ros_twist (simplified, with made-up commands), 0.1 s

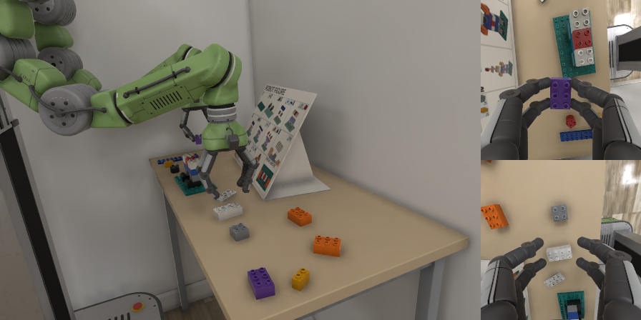R 400 -331 94, 0 1 -100, -100 8 0, 50, tips 19 -33 146, 18 33 147, -18 33 146, -18 -32 146. L 441 51 125, -3 -18 -98, -98 18 0, 24, tips 19 20 145, 18 -21 146, -18 -21 146, -18 20 146. Base. Camera 199 -948 363, 34 89 -31, 92 -38 -8

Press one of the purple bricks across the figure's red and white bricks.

right_twist: {linear: {x: -0.022, y: -0.232, z: -0.024}, angular: {x: -0.06, y: -0.07, z: -0.05}}
right_gripper: {position: 0.050}
right_thumb: {thumb_x: 0.000, thumb_y: 0.000, thumb_z: 0.000}
right_index: {index_x: 0.000, index_y: 0.000, index_z: 0.000}
right_middle: {middle_x: 0.000, middle_y: 0.000, middle_z: 0.000}
right_ring: {ring_x: 0.000, ring_y: 0.000, ring_z: 0.000}
left_twist: {linear: {x: -0.133, y: -0.155, z: 0.013}, angular: {x: -0.01, y: -0.08, z: 0.46}}
left_gripper: {position: 0.010}
left_thumb: {thumb_x: 0.000, thumb_y: 0.000, thumb_z: 0.000}
left_index: {index_x: 0.000, index_y: 0.000, index_z: 0.000}
left_middle: {middle_x: 0.000, middle_y: 0.000, middle_z: 0.000}
left_ring: {ring_x: 0.000, ring_y: 0.000, ring_z: 0.000}
cmd_vel: {linear: {x: 0.000, y: 0.000}, angular: {z: 0.00}}
